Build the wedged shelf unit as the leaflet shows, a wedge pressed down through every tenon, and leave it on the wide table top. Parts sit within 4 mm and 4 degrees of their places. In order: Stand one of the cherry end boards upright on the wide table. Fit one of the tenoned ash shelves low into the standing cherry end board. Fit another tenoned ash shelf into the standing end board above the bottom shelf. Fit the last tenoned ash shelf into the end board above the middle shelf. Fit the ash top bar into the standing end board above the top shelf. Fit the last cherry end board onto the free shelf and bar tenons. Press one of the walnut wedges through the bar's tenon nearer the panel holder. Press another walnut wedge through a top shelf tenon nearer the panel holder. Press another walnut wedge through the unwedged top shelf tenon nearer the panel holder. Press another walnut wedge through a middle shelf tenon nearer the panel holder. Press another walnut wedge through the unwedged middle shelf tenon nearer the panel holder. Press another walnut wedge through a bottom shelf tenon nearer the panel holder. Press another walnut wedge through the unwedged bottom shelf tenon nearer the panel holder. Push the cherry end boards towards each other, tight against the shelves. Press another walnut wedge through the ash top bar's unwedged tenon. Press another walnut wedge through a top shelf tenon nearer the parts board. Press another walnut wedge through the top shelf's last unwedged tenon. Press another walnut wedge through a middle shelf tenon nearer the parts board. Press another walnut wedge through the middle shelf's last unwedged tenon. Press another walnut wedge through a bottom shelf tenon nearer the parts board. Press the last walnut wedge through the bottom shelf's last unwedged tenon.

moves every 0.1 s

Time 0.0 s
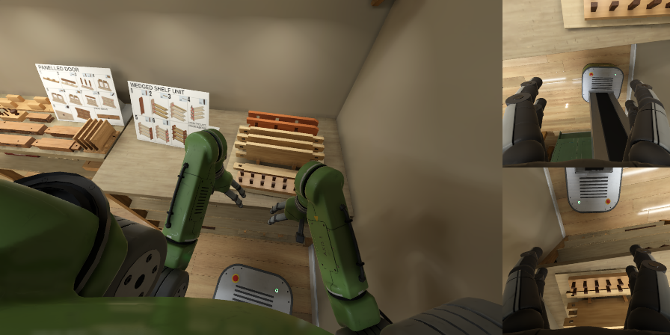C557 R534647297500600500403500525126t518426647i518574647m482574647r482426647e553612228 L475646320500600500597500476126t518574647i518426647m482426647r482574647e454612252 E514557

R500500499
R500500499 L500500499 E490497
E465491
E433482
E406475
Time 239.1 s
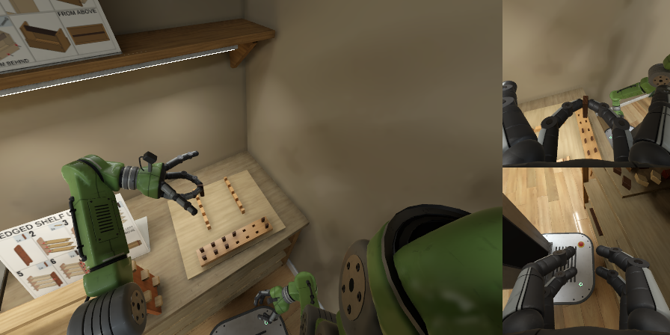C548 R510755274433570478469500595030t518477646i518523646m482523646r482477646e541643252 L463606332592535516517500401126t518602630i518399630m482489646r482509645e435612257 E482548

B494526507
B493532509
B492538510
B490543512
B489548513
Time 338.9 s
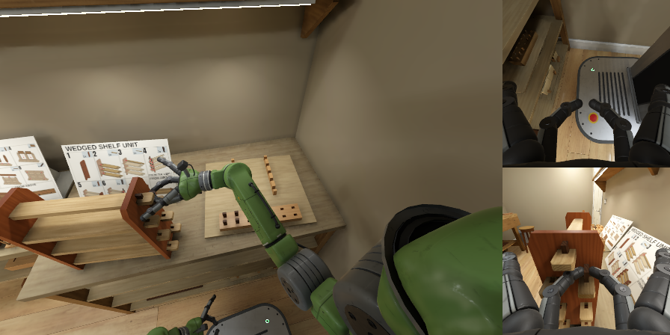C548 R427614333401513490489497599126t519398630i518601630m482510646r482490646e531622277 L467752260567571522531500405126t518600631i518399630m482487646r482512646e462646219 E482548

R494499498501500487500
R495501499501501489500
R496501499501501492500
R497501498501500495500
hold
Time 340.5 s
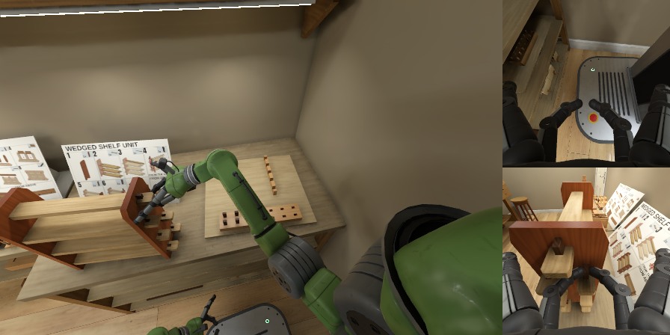C548 R423619332408539489487498599126t519398630i518601630m482510646r482490646e526616281 L467752260567571522531500405126t518600631i518399630m482487646r482512646e462646219 E482548

R501507499500500502500
R501506499
R501504499
hold
hold
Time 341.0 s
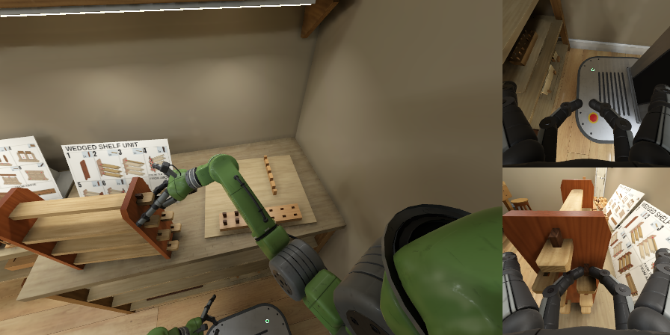C548 R423621332408537489487497599126t519398630i518601630m482510646r482490646e526617281 L467752260567571522531500405126t518600631i518399630m482487646r482512646e462646219 E482548

hold
Rm500506500r500494500
Rm500508500r500492500
Rm500507499r500493499
Rm500504500r500496500
Rm500499501r500501501
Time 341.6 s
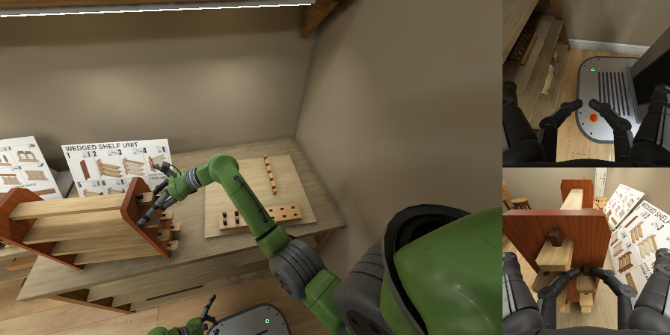C548 R423622332408537489487497599126t519398630i518601630m482517645r482483646e526617281 L467752260567571522531500405126t518600631i518399630m482487646r482512646e462646219 E482548

Rm500497501r500503501
Rr500504501
Rm500497500r500503500
hold
hold
R505499500
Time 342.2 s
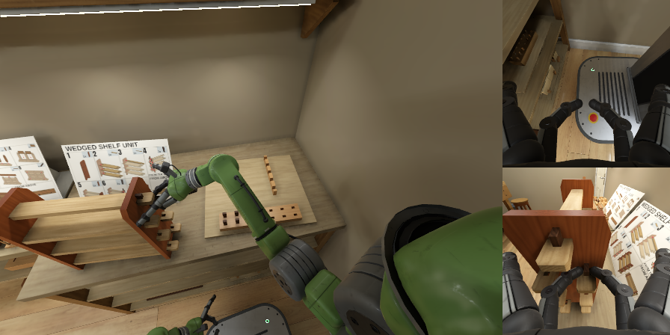C548 R423622332408537489487497599126t519399630i518601630m482513646r482487647e526617281 L467752260567571522531500405126t518600631i518399630m482487646r482512646e462646219 E482548

R512498501
R524498502
R536500505
R546510511499499498500
R551521517499499496500
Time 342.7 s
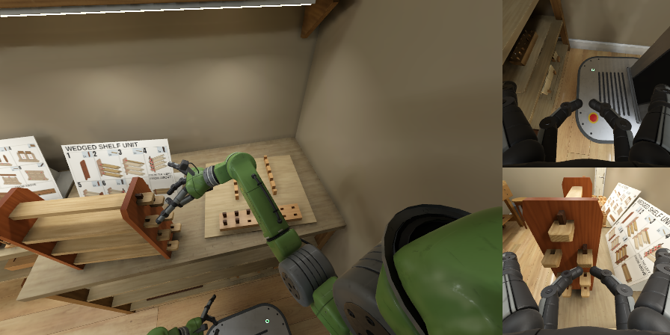C548 R437623336408538489487498599126t519398630i518601630m482513646r482487647e532618278 L467752260567571522531500405126t518600631i518399630m482487646r482512646e462646219 E482548

R553533522499499495500
R555540523499499495500
R557541521499499496500
R559539518499499497500
R561537515
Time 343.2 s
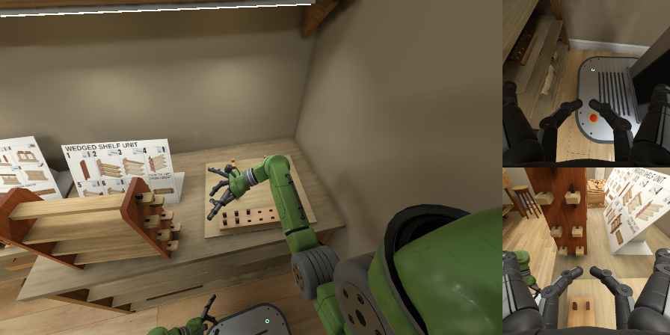C548 R467642347411544487486501599126t519398630i518601630m482513646r482487647e539621280 L467752260567571522531500405126t518600631i518399630m482487646r482512646e462646219 E482548

R563536512499499500500
R564534508499499501500
R560532506500500502500
R547532503501500502500
R531530501501500502500
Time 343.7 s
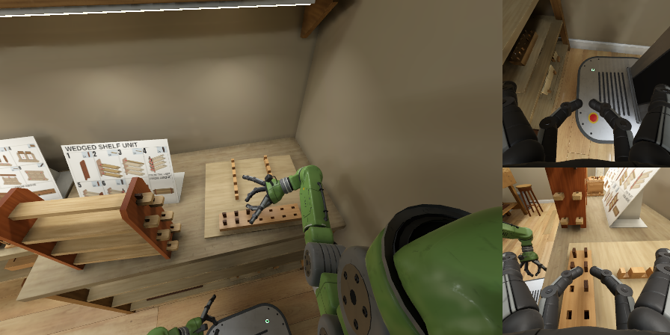C548 R498660351410541486485500599126t519398630i518601630m482513646r482487647e546624284 L467752260567571522531500405126t518600631i518399630m482487646r482512646e461646219 E482548

R515523500
R504515500
R500507499
hold
hold
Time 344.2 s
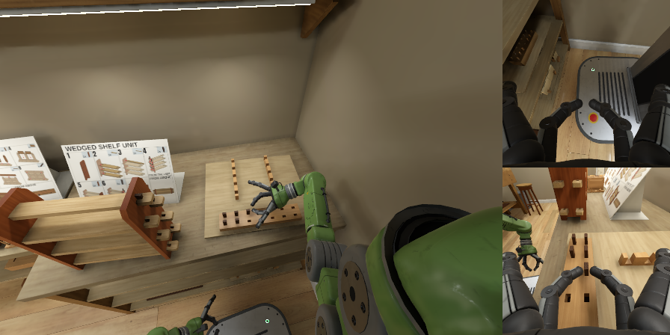C548 R502668352409540486485500599126t519398630i518601630m482513646r482487647e548625286 L467752260567571522531500405126t518600631i518399630m482487646r482512646e462646219 E482548

R496503498500500499500
R493507498
R491510498
R491511498501499499500
R494509498
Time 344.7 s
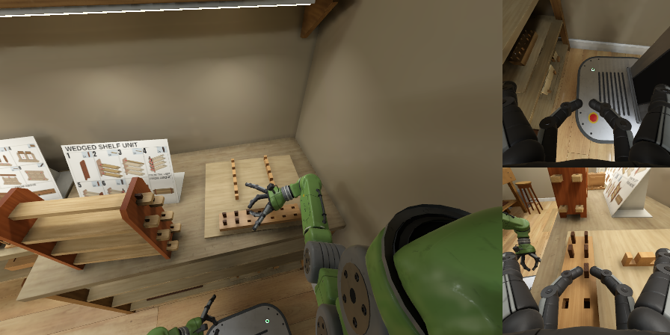C548 R499671351410541486485500599126t519398630i518601630m482513646r482487647e547627286 L467752260567571522531500405126t518600631i518399630m482487646r482512646e461646219 E482548

R497506499500500500500
R499503499
hold
hold
Rm500490497r500509498
Rr500511496
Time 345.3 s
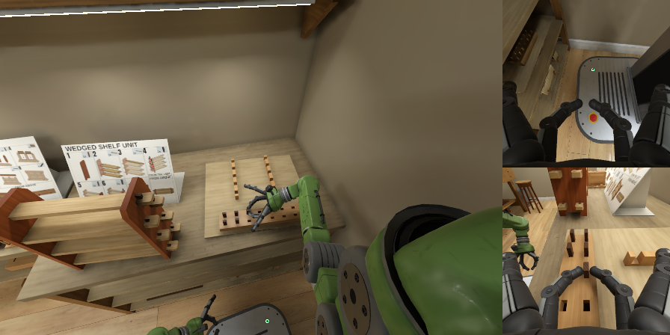C548 R498674351410541486484500599126t519398630i518601630m482513646r482487647e546628286 L467752260567571522531500405126t518600631i518399630m482487646r482512646e461646219 E482548

Rm500490497
Rm500486494r500515493
Rm500485493
hold
hold
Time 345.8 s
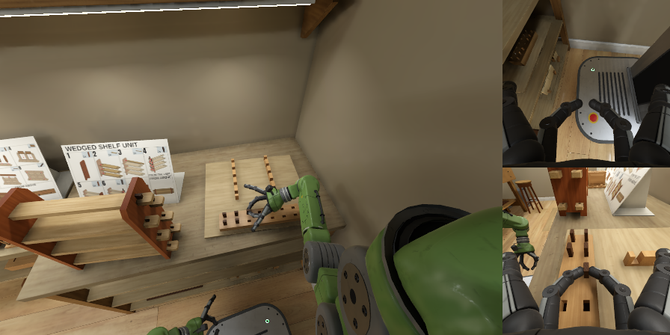C548 R498674351410541486484500599126t519398630i518601630m482510646r482490646e546628286 L467752260567571522531500405126t518600631i518399630m482487646r482512646e461646219 E482548

hold
hold
R500495499
R500489499
R498481499500500501500
R495473500500501502500
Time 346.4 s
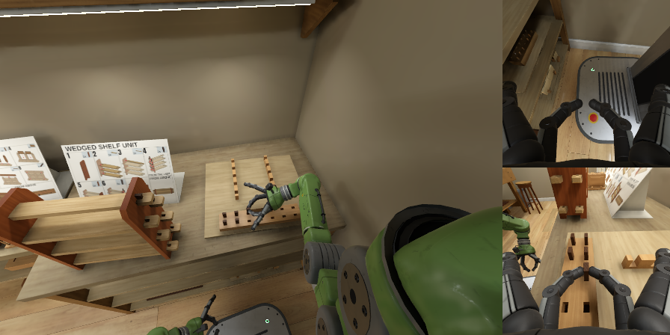C548 R497671351410541486484500599126t519398630i518601630m482509646r482490646e546626285 L467752260567571522531500405126t518600631i518399630m482487646r482512646e461646219 E482548

R485462500501502504500
R474455498501503507500
R463453494501502510500
R456453489501502511500
R453455484500502511500
